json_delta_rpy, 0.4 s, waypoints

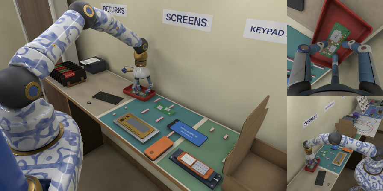R 502 -361 838, -2 1 -100, 72 -70 -2, 42, tips 0 -30 146, 25 14 146, -25 14 146. Base. Camera -416 -290 1360, 85 -8 -51, -10 -100 -1

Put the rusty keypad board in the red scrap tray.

{"arm": {"position": {"x": 0.0, "y": 0.2, "z": -1.2}, "rotation": {"roll": 0.1, "pitch": 0.0, "yaw": 0.0}, "grip": 0.43, "thumb": {"thumb_x": 0.0, "thumb_y": -6.7, "thumb_z": 0.3}, "index": {"index_x": 9.9, "index_y": 5.2, "index_z": 1.0}, "middle": {"middle_x": -9.8, "middle_y": 5.5, "middle_z": 1.0}}}
